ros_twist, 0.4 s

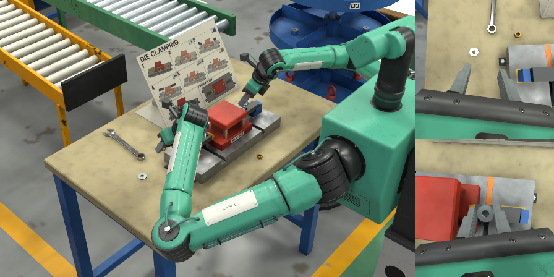R 618 -116 135, 44 12 -89, 25 -97 0, 29. L 615 279 155, 58 2 -82, -17 -97 -14, 48. Base. Camera -400 1186 1245, 53 -58 -62, -74 -67 -1

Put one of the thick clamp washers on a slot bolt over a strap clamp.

right_twist: {linear: {x: -0.002, y: 0.002, z: -0.021}, angular: {x: 0.00, y: 0.00, z: 0.00}}
right_gripper: {position: 0.000}
left_twist: {linear: {x: 0.000, y: 0.000, z: 0.000}, angular: {x: 0.00, y: 0.00, z: 0.00}}
left_gripper: {position: 0.048}
cmd_vel: {linear: {x: 0.000, y: 0.000}, angular: {z: 0.000}}
